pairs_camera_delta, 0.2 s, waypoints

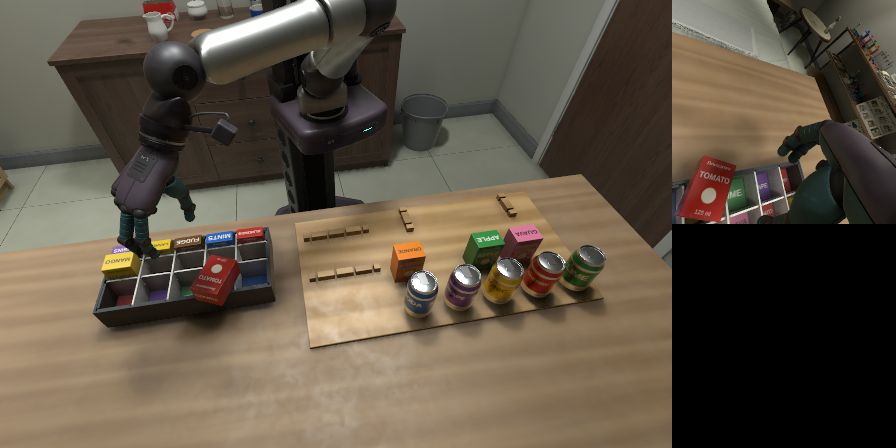R -263 12 577, -2 64 77, -51 65 -56, 66, tips 15 6 124, 24 87 126, 6 87 125, -10 41 66, -21 39 60. Base. Camera 623, -3 -67 -74

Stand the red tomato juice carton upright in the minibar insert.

position x=+18 y=+14 z=-6 rotation rx=+1.9 ry=+11.6 rz=+15.8 grip=-1 thumb thumb_x=+0 thumb_y=+0 thumb_z=+0 index index_x=+0 index_y=+0 index_z=+0 middle middle_x=+0 middle_y=+0 middle_z=+0 ring ring_x=+0 ring_y=+0 ring_z=+0 little little_x=+0 little_y=+0 little_z=+0 | base forward=+0 left=+0 turn_left=+0.0
